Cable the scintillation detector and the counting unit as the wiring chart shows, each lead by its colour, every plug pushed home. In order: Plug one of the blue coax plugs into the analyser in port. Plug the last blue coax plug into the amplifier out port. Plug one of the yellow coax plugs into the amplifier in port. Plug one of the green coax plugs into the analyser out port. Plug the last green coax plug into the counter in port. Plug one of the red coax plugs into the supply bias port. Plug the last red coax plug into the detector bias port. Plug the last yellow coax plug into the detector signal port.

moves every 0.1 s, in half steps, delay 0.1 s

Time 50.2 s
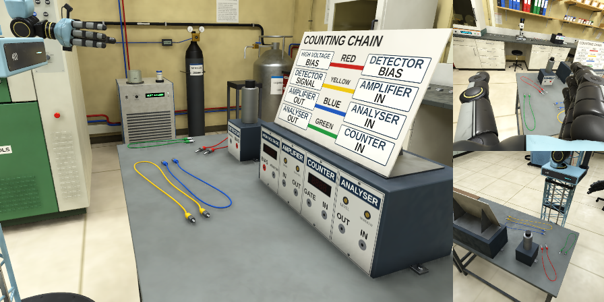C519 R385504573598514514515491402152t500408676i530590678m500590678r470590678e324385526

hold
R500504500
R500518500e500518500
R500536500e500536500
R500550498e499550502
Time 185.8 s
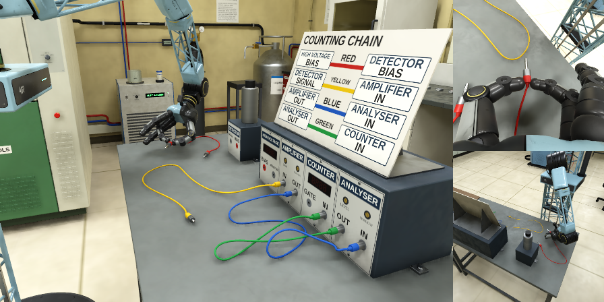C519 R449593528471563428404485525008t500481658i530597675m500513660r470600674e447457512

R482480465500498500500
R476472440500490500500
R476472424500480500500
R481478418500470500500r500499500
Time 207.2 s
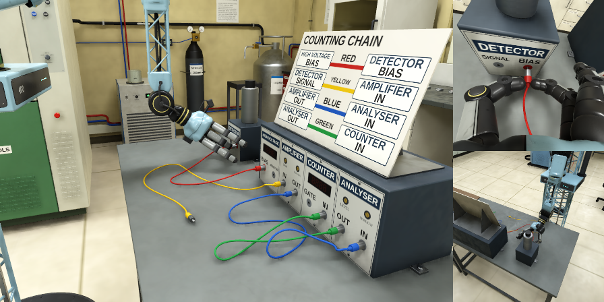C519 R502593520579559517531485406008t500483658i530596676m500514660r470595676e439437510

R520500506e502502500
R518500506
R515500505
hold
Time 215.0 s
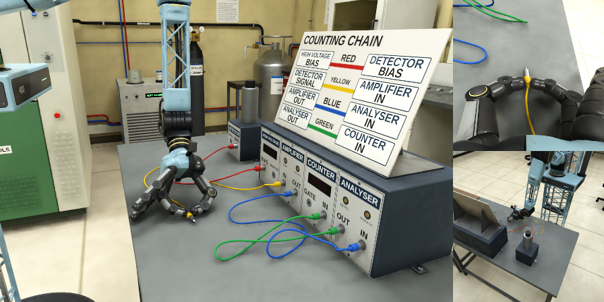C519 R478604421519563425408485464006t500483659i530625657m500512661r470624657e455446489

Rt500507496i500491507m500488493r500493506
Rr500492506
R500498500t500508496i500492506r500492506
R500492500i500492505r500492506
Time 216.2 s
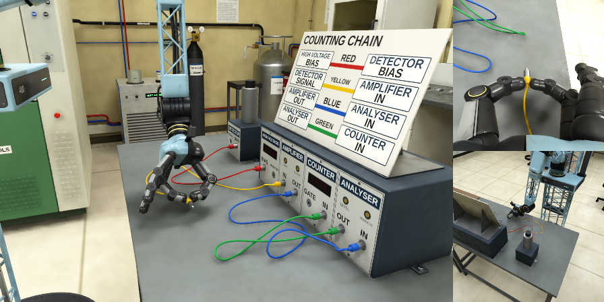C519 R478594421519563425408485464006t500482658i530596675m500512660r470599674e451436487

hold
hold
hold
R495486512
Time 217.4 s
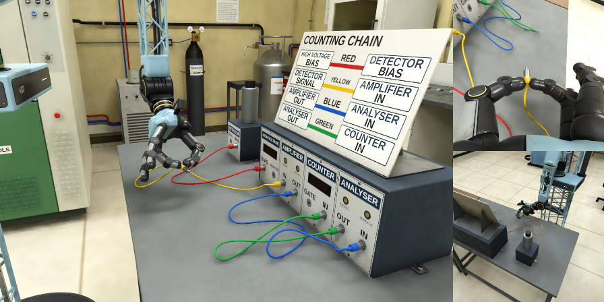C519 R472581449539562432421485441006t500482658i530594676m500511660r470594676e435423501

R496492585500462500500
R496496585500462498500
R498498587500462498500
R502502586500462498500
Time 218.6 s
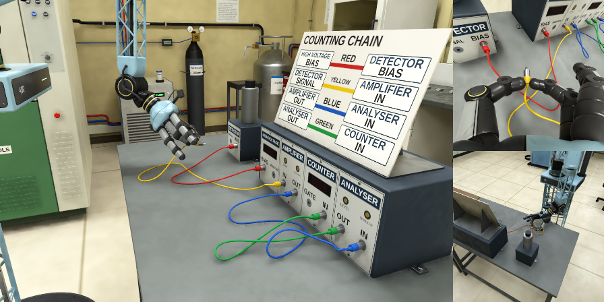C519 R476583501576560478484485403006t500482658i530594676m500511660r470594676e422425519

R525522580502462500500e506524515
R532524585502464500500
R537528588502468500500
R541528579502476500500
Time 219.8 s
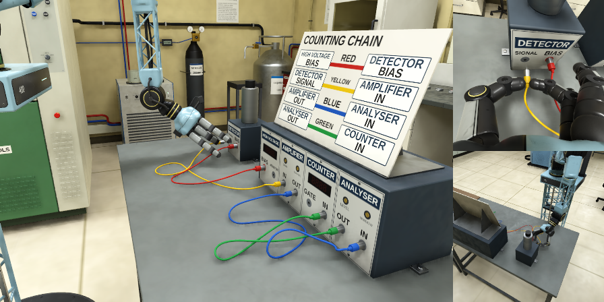C519 R492593533580560505518485403006t500482658i530594676m500511660r470594676e426436524

hold
R502500501
R507498503
R509498502502498500500
R509498502
R509500502
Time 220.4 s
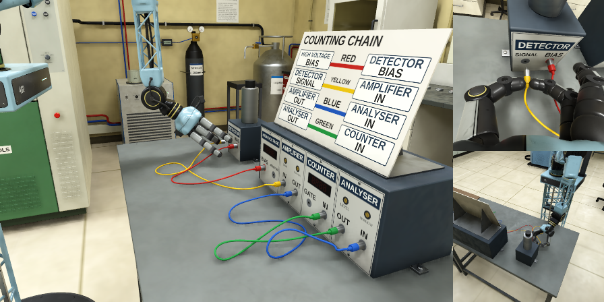C519 R493593533580560506519486403006t500482658i530594676m500511660r470594676e427436523

R509500504
R509500504
R509498504
R507498503
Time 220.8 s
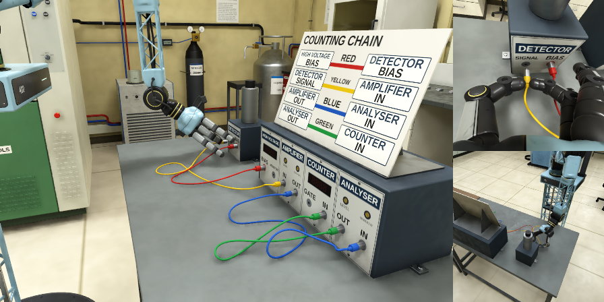C519 R495593534580560507519486403006t500482658i530594676m500511660r470594676e427437523

R505498503
R504500501
R504500501
R504500501
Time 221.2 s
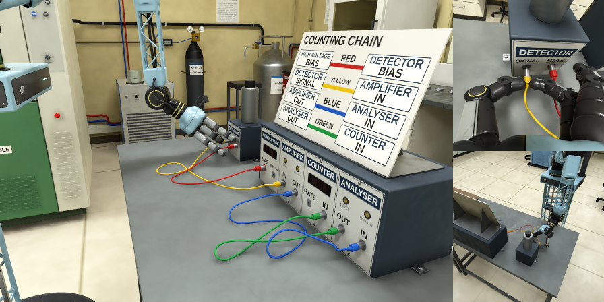C519 R496592534580560507519486403006t500482658i530594676m500511660r470594676e427437523

R504500501
R504500501500500498500
hold
hold
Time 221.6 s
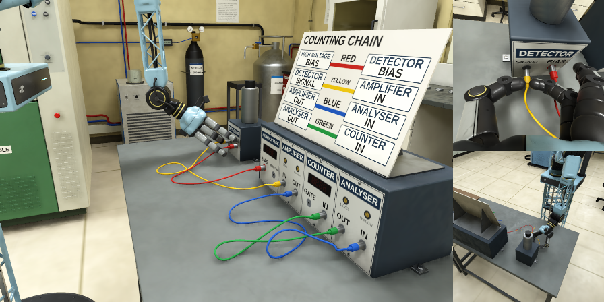C519 R497593534580560507519485403006t500482658i530594676m500511660r470594676e427437523

hold
Rt500512492i500502499m500483490r500502499
R503498497t500515491m500479487
R505498497t500515490i500501500m500479486r500501500
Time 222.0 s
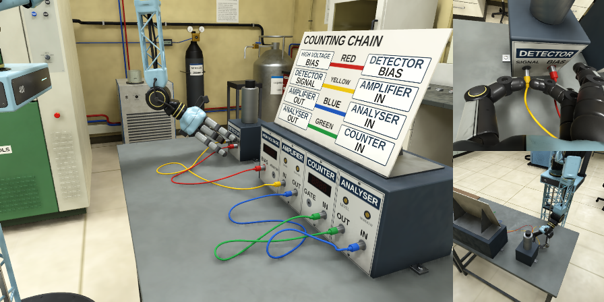C519 R497593534580559507519485403006t500482658i530595676m500511660r470595676e427437523

R508500498t500516490m500478486
R510500500i500499501m500477485r500499501
R513500501
R513498503
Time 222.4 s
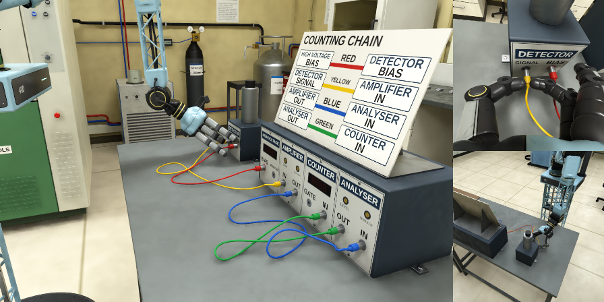C519 R497593534580559507519485403006t500483658i530596676m500512661r470596676e428437523

R515500505
R517500504
R519500504t500514492i500499500r500499500
R515498505
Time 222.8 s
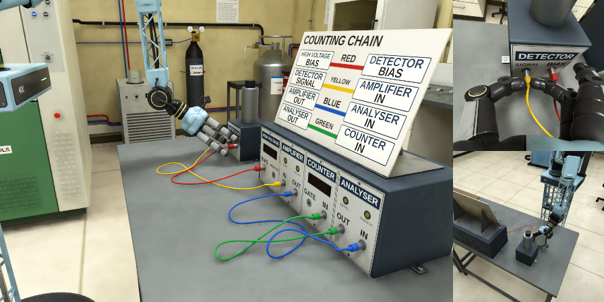C519 R499593535580560507519485403005t500484657i530595676m500512661r470595676e428437523

R513498503
hold
hold
R506500501t500507497m500487493
R502500500t500501500m500499500
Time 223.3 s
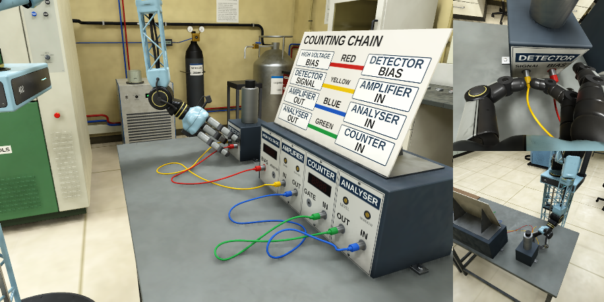C519 R499593535580560507519485403006t500484657i530594676m500512661r470594677e428437523

R500500500500500500500t500499500m500501500e493500506
R498498499
R498496499t500499499m500502500
R493492497m500501500
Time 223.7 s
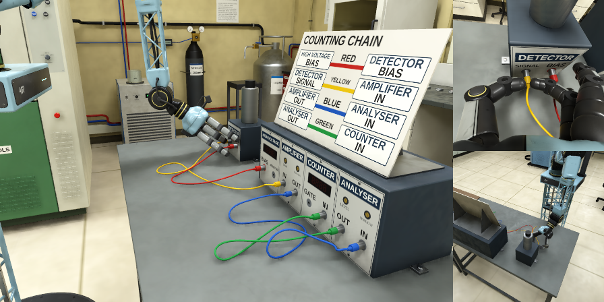C519 R499592535580560507519485403007t500483657i530594676m500513661r470594677e427437523

R484480493t500497500m500503500
R471464488t500493500i500510495m500508499r500510495
R457446482t500490501i500519489m500510499r500517491
R443432476t500488502i500520488m500511499r500517490
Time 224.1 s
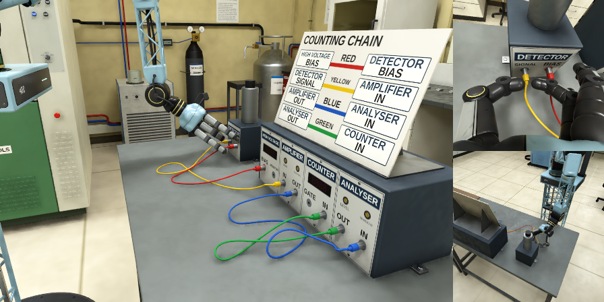C519 R496589533580560507519485403014t500480657i530596675m500517661r470596675e425433522

R432426473t500488501i500518488m500511499r500516489
R423422469t500488503i500513491m500511500r500514490
R418422466500500498500t500488508i500508494m500511505r500510492
R418426466501500496500t500489511i500504497m500510509r500506495e436432480
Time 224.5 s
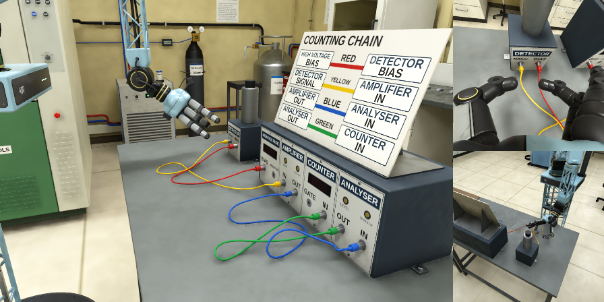C519 R482574528580560507519486403041t500466659i530620661m500530660r470618662e416418517

R425436469501500494500t500494507
R434444474t500497503
R452454480t500500499i500501499r500505496
R466464486t500501498i500502498
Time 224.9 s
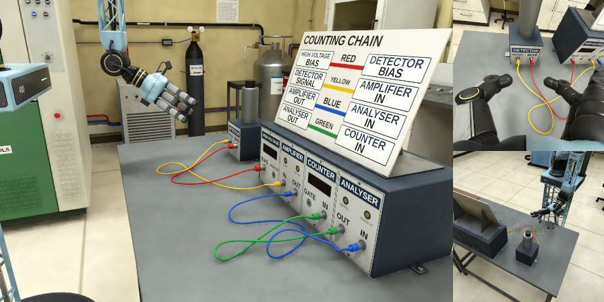C519 R466560522582557508519485403061t500456668i530623658m500540669r470621660e404406512

R482480492t500502498r500502498
R491492496
Rt500500499
R500498500
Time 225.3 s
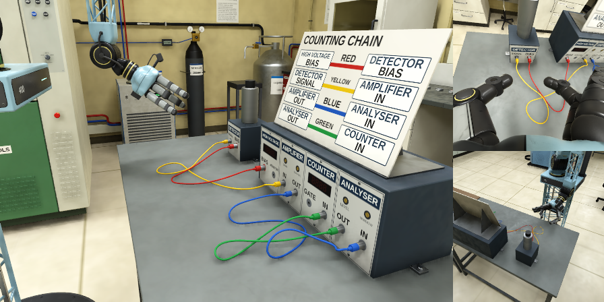C519 R461555520582557507519485403060t500457667i530623659m500540669r470625657e399401509

hold
hold
hold
hold
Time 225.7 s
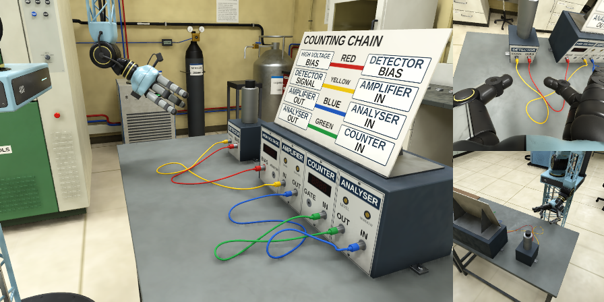C519 R461555520582557507519485403060t500457667i530623659m500540669r470625657e399400509

hold
hold
hold
hold
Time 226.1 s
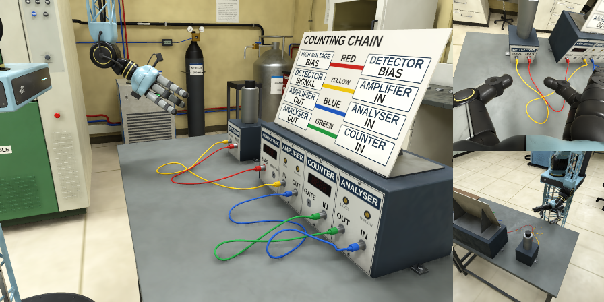C519 R461555520582557507519485403060t500457667i530623659m500540669r470625657e399400509

hold
hold
hold
hold
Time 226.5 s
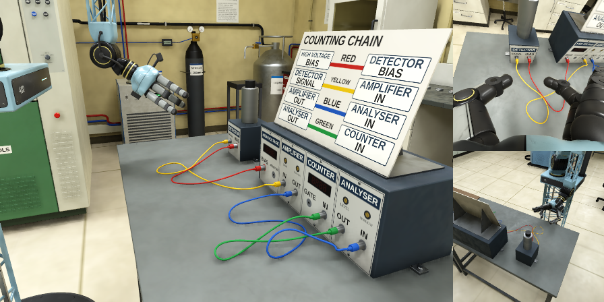C519 R461555520582557507519485403060t500457667i530623659m500540669r470625657e399400509

done
